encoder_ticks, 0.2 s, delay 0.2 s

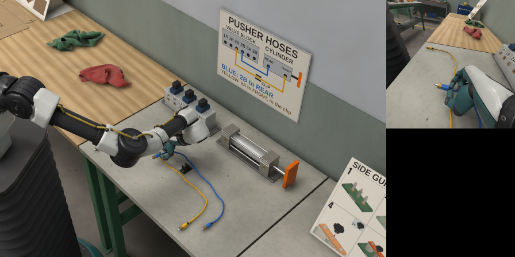R joints -3 61 69 108 -85 -62, 278 -489 32, -33 32 -89, 70 71 0, 0, tips 18 36 106, 19 52 108, 6 44 65, -10 41 57, -21 39 52. Torso joints 439. Base. Camera -916 -917 1361, 71 18 -68, 24 -97 0
2018,2748,2833,3281,1082,1345,0,18,36,106,19,52,108,6,44,65,-10,41,57,-21,39,52,439,0,0,2048

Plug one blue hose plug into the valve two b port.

2035,2818,2906,3329,1174,1655,1,19,47,99,22,38,99,6,45,62,-10,43,56,-21,41,51,439,0,0,2048
